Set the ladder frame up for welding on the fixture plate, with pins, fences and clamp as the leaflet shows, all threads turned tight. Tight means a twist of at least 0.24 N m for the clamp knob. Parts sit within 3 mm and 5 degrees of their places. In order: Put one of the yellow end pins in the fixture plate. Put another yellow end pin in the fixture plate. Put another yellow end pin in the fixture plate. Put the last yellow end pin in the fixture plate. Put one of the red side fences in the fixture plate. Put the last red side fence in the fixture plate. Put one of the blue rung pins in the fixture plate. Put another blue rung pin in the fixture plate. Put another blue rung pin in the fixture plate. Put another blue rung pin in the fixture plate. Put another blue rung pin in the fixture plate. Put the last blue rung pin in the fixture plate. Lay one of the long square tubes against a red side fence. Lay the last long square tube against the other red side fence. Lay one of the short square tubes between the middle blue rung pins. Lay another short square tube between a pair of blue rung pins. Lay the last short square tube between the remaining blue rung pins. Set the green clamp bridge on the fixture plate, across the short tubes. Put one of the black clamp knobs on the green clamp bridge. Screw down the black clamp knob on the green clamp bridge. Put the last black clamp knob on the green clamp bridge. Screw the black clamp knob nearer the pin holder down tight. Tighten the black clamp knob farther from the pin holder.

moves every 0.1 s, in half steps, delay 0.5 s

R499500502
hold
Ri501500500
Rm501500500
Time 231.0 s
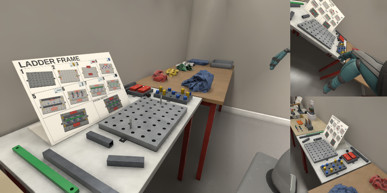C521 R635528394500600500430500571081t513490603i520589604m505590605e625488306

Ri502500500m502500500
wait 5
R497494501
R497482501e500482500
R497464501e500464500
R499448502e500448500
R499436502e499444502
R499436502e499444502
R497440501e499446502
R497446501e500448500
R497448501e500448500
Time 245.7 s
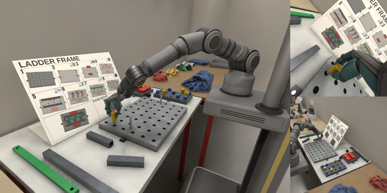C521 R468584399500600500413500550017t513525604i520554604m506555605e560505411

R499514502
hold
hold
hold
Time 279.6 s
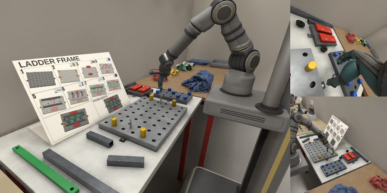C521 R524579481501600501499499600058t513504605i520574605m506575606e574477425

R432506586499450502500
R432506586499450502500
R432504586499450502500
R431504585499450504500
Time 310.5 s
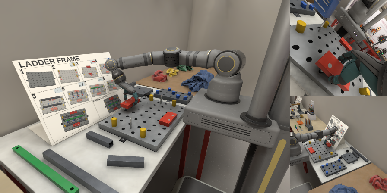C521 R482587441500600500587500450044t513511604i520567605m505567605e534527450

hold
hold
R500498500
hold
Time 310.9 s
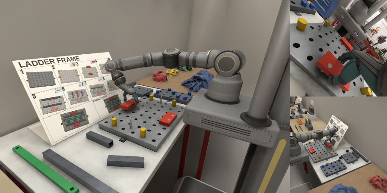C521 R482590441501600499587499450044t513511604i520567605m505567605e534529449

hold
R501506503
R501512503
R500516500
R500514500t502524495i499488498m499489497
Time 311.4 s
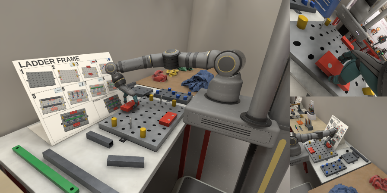C521 R482592441501600500587499450044t513511604i520567605m505567605e534529448

Rt501508500i500496500m500496500
Rt500499500i500501500m500501500
Rt500499500i500501500m500501500
Rt500499500i500502500m500502500
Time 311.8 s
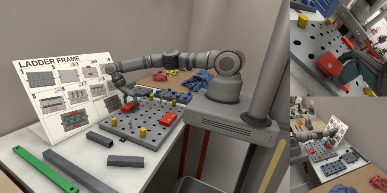C521 R482593441501600499587499450044t513511604i520567605m505567605e533530448

Rt500498500i500502500m500502500
Rt500494500i500505500m500505500
Rt500493500i500507500m500508500
Rt500496500i500505500m500509500
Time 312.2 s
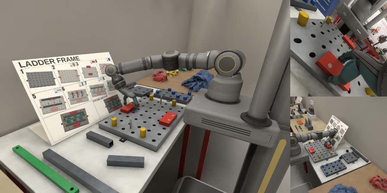C521 R482594441501600499587499450046t513509605i521568605m505568605e533531447

Ri499501500m500508500
R502498501t500501500
R502486501
R501470503t500503500i500497500m500499500
R504444506500502500500t500508500i500492500m500491500
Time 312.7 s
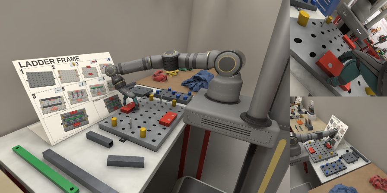C521 R482595441501600499587499450056t513504605i521574605m505573605e533531447

R511426510500506500500t500512500i500489500m500488500
R529434525500516500500i500495500m500488500
R546458542500526500500t500504500i500495500m500489500
R567482563498538499500t500502500i500497500m500495500
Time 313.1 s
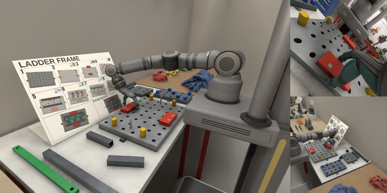C521 R482594441501600499587499450062t513503605i520575605m505581605e533531448

R581492576498544499500t500499500i500499500m501500500
R591496584498548499500t500507499i500496500m500498499
R596500588500550500500t500501500i500499500m500498500
R597502589501550498500t500506499i500496499m500496499
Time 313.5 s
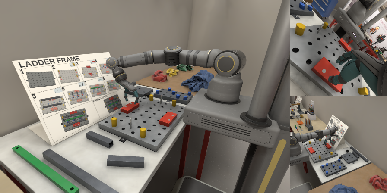C521 R483584443500600500585500447042t513513605i520566605m505570605e536525452

R599502589501550498500t500498500i500501500m500499500
R597500589501548498500
R597500591500548500500
R597500591500548500500
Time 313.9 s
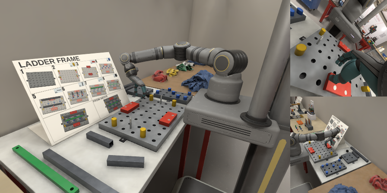C521 R496582454500600499570500428037t513515605i520564605m506566605e552520467

R597500591500550500500e599496508
R597500589500550500500e592502504
R596500588500550500500
R596500588500548500500
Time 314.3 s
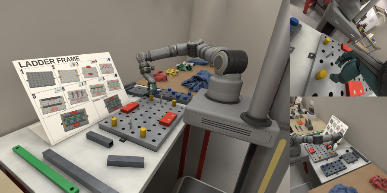C521 R513582470500600500545500411033t513517604i520562605m505563605e572517476

R594502587501548498500
R585508578501544498500
R568516563500540500500
R544526542500528500500
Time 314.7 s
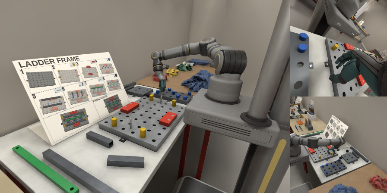C521 R529582486500600500517500401035t513516604i520563605m505563605e590515478

R523530523500518500500
R509522510
hold
hold
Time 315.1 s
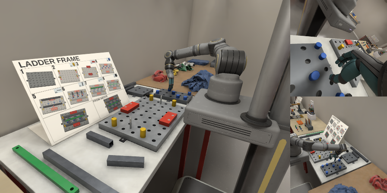C521 R546582501500600500488500401035t513516604i520563605m505563605e602515477

hold
hold
hold
R498500499
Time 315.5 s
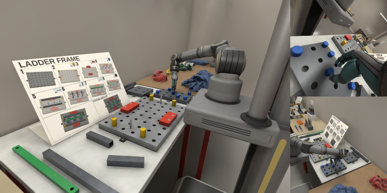C521 R552587506500600500475500403035t513516604i520563605m505563605e605518476

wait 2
R498514499
R498528499500502500500
R498538499e499524502
R498538499e499526502
R498526499
hold
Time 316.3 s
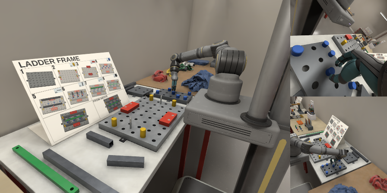C521 R552587506500600500475500403035t513516604i520563605m505563605e605518476

R500504500
Rt500502500i500497500m500498500
Rt500508500i500492500m500492500
Rt500511500i500488500m500489500
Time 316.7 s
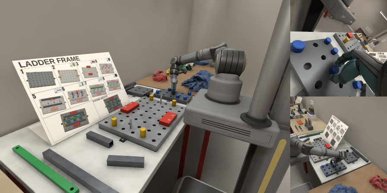C521 R551593506500600500474500403035t513516604i520563605m505563605e604521477

Rt500511500i500488500m500489500
Rt500506500i500494500m500495500
Rt500501499i500498499m500500499
Rt501508497i499496498m500498498
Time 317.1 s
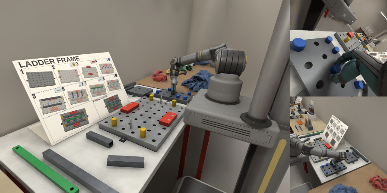C521 R551595506500600500474500403033t513516604i520562605m505562605e604522477

Rt501515495i499493497m500495497
R498498499t502516495i499492497m500493497
R498486499i499491498
R498472499t502515496m499493498
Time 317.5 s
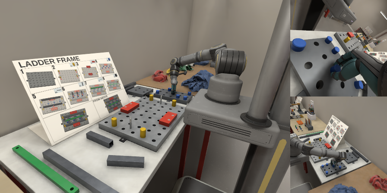C521 R551594506500600500474500403018t513523605i520554606m505554606e604522477

R500450500
R499436496i498491497
R489434471501504498500
R478442439500508500500
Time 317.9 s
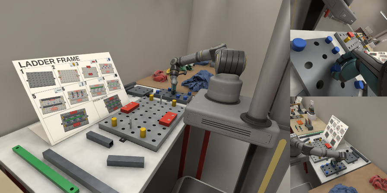C521 R551595506500600500474500403017t513524604i521553605m506554604e604522477

R466464407500514500500e544460478
R459480385500516500500e545466476
R455492373498518499500
R452496368498518499500
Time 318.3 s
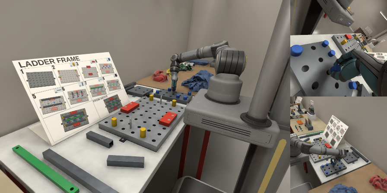C521 R551586506500600500474500404017t513524604i521553606m505553605e605519476

R450496369497518501500
R445496369499518502500
R440496374499518502500e491476495
R433496375499518502500
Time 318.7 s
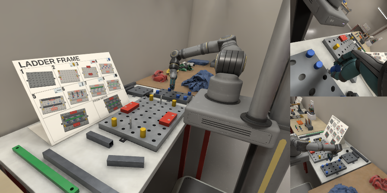C521 R546580490500600501466501406017t513524604i520553606m505553605e612511473

R424498381497518501500
R420498386497518501500
R413498389497518501500
R409496394499518502500
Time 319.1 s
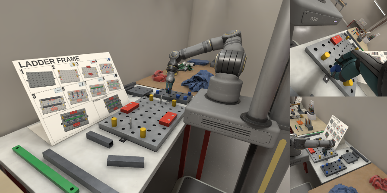C521 R537580468501600501457501410017t513524604i520553606m505553605e615505470

R401496398499518502500
R398496401499518502500
R397496403499518502500
R398500407499518502500
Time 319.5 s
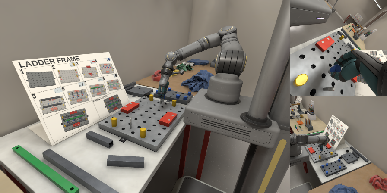C521 R525579447501600501447501415017t513524604i520553606m505553605e608500470

R407516415499518502500
R421532431499516502500
R448538456501512504500
R472536477501508504500
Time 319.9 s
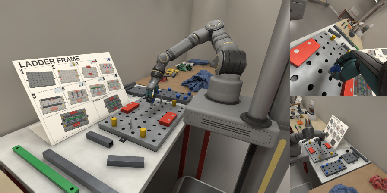C521 R508579430501600500439501421017t513524604i520553606m505553605e590494470

R490524492
hold
R499502502500500500500
hold
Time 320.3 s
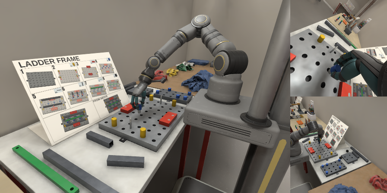C521 R493583416502600500431501428017t513524604i520553606m505553605e569490464

R499498502
hold
R500502500
R499508502499500502500
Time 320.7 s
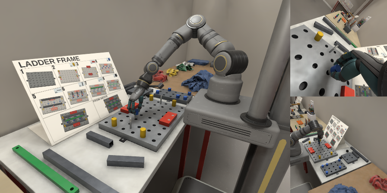C521 R491587414500600500429500429017t513524604i520553606m505553605e562490461

R501516503
R501522503
R500520500
R500516500
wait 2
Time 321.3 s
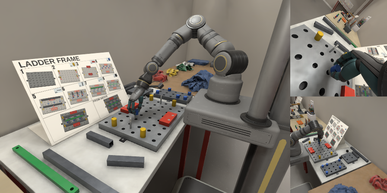C521 R491587414500600500429500429017t513524604i520553606m505553605e562491461

Rt503516495i498491497
hold
hold
hold
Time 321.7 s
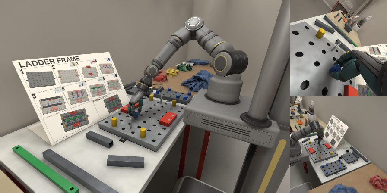C521 R491591414500600500429500429017t513524604i520553606m505553605e560493462

hold
R502498501
hold
hold
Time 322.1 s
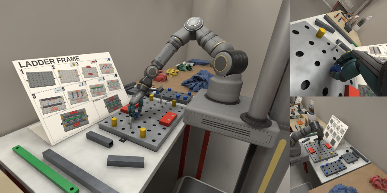C521 R491591414499600500429500429017t513524604i520553606m505553605e560493462

hold
R501508503
R501514503
R499518502
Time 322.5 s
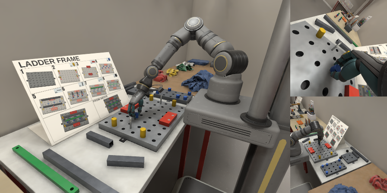C521 R491591414499600500429500429017t514524604i520553606m505553605e560493462

R500514500t501512497i499493498m500496499
R500508500t500504499i500497499m500499499
Rt500499500i500501500m500501500
Rt500499500
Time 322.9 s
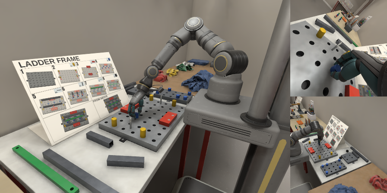C521 R491592414499600500429500429017t514524604i520553606m505553605e560493462

Rt500498500i500502500m500502500
Rt500498500i500502500m500503500
Rt500494500i500507500m500506500
Rt500493500i500508500m500507500
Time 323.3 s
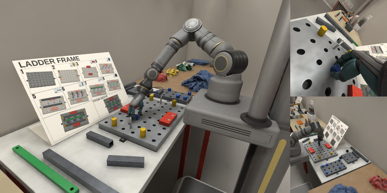C521 R491594414499600500429500429018t513523604i520554606m505554605e559494462

Rt500495500m500506500
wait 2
Rt499500500
R501498503
R501486503
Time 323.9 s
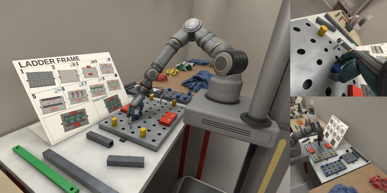C521 R491594414499600500429500429030t513518604i520560606m505559605e559494462

R501472504
R503452514498504499500
R511440529498510499500
R523448566500522500500
R536468600500534500500
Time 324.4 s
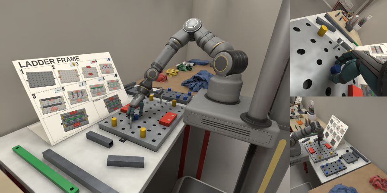C521 R491594414499600500429500429035t513515604i520564606m505563605e559494462

R544488625500540500500
R547496634498542499500
R547498634500542500500
R546498636501542498500
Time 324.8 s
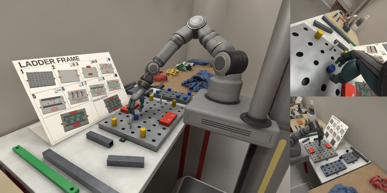C521 R492586417500600500427499432035t512515604i520564606m505563605e564491462

R546498636501542498500
R546498636501540498500
R547498634500540500500
R547496634500540500500
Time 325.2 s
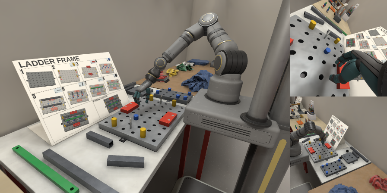C521 R500583438499600499413499451035t512515604i520564606m505563605e579487465

R546496636500542500500
R546496636501542498500
R546498636501542498500
R546498632503542499500e522514504
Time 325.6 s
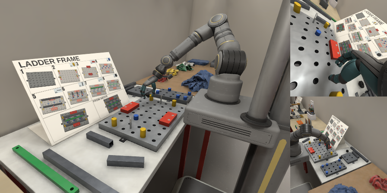C521 R508583461500600499404500473035t512515604i520564606m505563605e592488466

R542504619503540499500e514516507
R537514603502536501500e505516510
R523524570500526500500e494514511
R513528541500516500500e490512509
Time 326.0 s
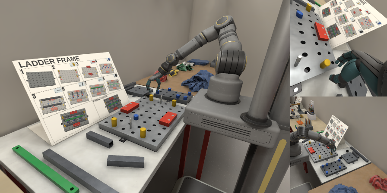C521 R516583484500600499400500498035t512515604i520564606m505563605e601490466

R505522517e492508505
R501510504e495502502
Re497500501
hold
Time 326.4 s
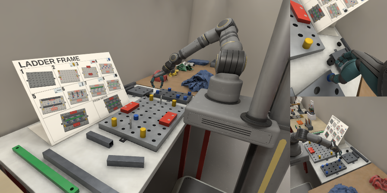C521 R523584505500600500402500521035t512515604i520564606m505563605e604492467

hold
hold
hold
R498514499
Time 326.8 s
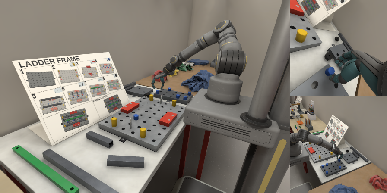C521 R524587508500600499403500526035t512515604i520564606m505563605e602494469

R498528499
R498538499
R500538500
R500526500
hold
R500504500
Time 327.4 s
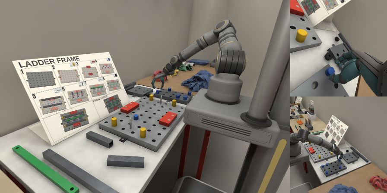C521 R524587508500600500403500525035t512515604i520564606m505563605e602494469

Rt500503500i500496499m500498500
Rt500508500i500490499m500492500
Rt500512500i500487500m500489500
Rt500511500i500489500m500489500
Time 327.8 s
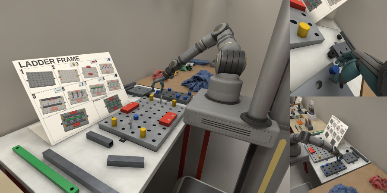C521 R524594508500600499403500525035t512515604i520564606m505563605e601498471

Rt500503500i499500500m500499500
Rt501508497i499498498m500499498
Rt502514495i498496497m500497497
Rt502515495i499493498m500495497
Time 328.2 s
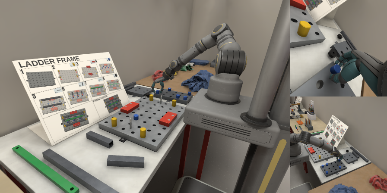C521 R524594508500600500403500525030t512518604i520560605m505561605e601498471

R498496499t501514496i499491498m500493498
R498486499
R498472499
R499450502
